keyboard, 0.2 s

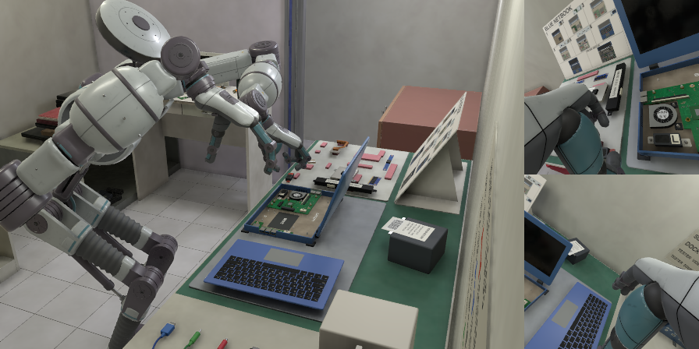R -55 443 1055, 1 100 0, 94 -1 -34, 119, tips 21 -14 152, 30 130 154, 6 130 155. L 74 696 1560, 0 100 1, -99 0 -12, 29, tips 24 -24 133, 24 -92 135, 9 -55 92. Base. Camera 754, -1 41 91, 100 1 0

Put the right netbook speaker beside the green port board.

L> d3 f1 w14 k1 q18
